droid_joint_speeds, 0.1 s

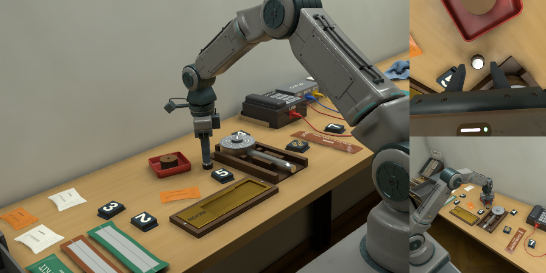R joints 10 48 10 79 -11 54 -47, 670 -41 44, 1 -2 -100, 77 -64 1, 45. Torso joints 481. Camera -254 667 571, 74 -56 -38, -63 -77 -8

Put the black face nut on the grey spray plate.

[-0.01, 0.07, -0.01, 0.06, -0.02, -0.13, 0.02, 0.59, 0.001]
